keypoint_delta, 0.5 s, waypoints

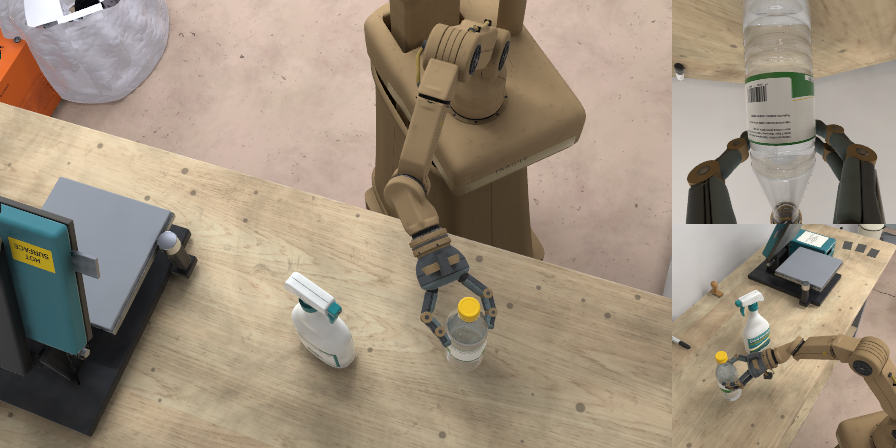R 76 1134 370, 35 33 -88, 93 0 37, 53, tips 0 -36 122, 10 32 123, -10 31 123. Camera 1278, -9 89 44, 99 11 0

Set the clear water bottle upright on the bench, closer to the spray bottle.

R479519471474500504452501475t500531492i500474494m500475494
